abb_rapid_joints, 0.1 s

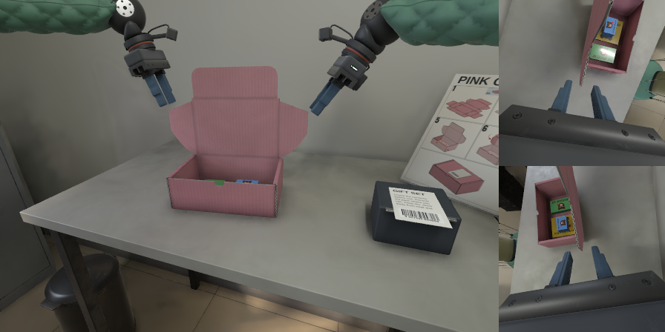R joints 83 47 -82 89 115 -74 -60, 855 -191 207, -8 57 -82, 99 13 -1, 35. L joints 95 48 -94 98 105 -72 -38, 821 186 225, 1 -35 -94, -100 -7 1, 35. Torso joints 658. Base. Camera 225 -213 321, 88 27 -39, 28 -96 -3
T_ROB_R: MoveAbsJ [83.0,47.0,-82.0,89.0,115.0,-73.7,-59.8], vmax, fine, tool0;
T_ROB_R: g_MoveTo 35.4;
T_ROB_L: MoveAbsJ [94.8,47.9,-94.3,98.5,105.4,-72.5,-37.8], vmax, fine, tool0;
T_ROB_L: g_MoveTo 35.4;
Set_torso [657.9];
Set_base [0.0,0.0,0.0];

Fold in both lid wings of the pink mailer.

T_ROB_R: MoveAbsJ [81.8,46.8,-82.2,89.9,114.0,-71.8,-57.8], vmax, fine, tool0;
T_ROB_L: MoveAbsJ [93.6,47.1,-94.8,98.8,103.6,-71.1,-35.8], vmax, fine, tool0;
